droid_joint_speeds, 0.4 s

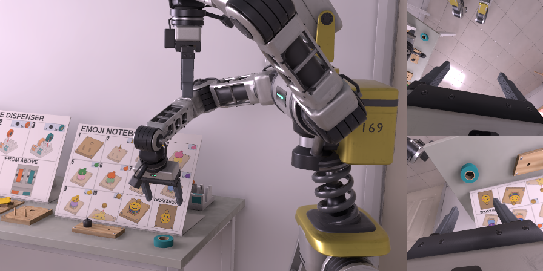R joints 73 49 -96 107 -109 104 -6, 363 -294 889, -19 -44 -88, 92 -40 0, 79. L joints 139 36 -99 108 133 -98 72, 321 117 1242, 0 0 -100, 0 100 0, 110. Torso joints 459. Base. Camera 361 1376 1400, -6 -98 -20, -100 6 2

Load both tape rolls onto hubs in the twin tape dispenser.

[-0.04, -0.67, -0.62, -0.52, -0.16, -0.06, 0.04, 0.28, 0.00, 0.00, 0.00, 0.00, 0.00, 0.00, 0.00, 0.00, 0.001, 0.000, 0.000, 0.000]
